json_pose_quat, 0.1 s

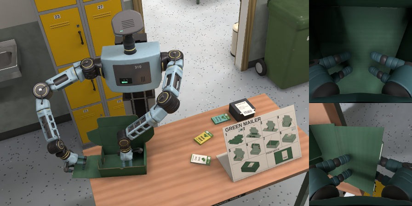R 388 -346 792, 0 40 -92, -1 -92 -40, 37, tips 19 -26 111, 19 26 111, -19 26 111, -19 -26 110. L 393 -73 797, 1 0 -100, 100 -1 1, 34, tips 19 26 111, 19 -25 110, -19 -25 110, -19 26 111. Base. Camera 1525 137 2223, -76 -2 -65, 4 100 -8
{"right": {"position": [0.388, -0.346, 0.792], "rotation": [0.206, -0.979, 0.006, 0.000], "gripper": 0.037, "thumb": [0.019, -0.026, 0.111], "index": [0.019, 0.026, 0.111], "middle": [-0.019, 0.026, 0.111], "ring": [-0.019, -0.026, 0.110]}, "left": {"position": [0.393, -0.073, 0.797], "rotation": [0.004, 0.711, 0.703, 0.002], "gripper": 0.034, "thumb": [0.019, 0.026, 0.111], "index": [0.019, -0.025, 0.110], "middle": [-0.019, -0.025, 0.110], "ring": [-0.019, 0.026, 0.111]}, "base": [0.000, 0.000, 0.000]}

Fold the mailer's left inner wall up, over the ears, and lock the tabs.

{"right": {"position": [0.389, -0.340, 0.801], "rotation": [0.112, -0.994, 0.006, 0.002], "thumb": [0.019, -0.027, 0.111], "index": [0.019, 0.027, 0.111], "ring": [-0.019, -0.027, 0.111]}, "left": {"position": [0.392, -0.072, 0.784], "rotation": [0.002, 0.711, 0.703, 0.002], "gripper": 0.045, "thumb": [0.019, 0.032, 0.114], "index": [0.019, -0.035, 0.116], "middle": [-0.019, -0.034, 0.115], "ring": [-0.019, 0.029, 0.113]}}
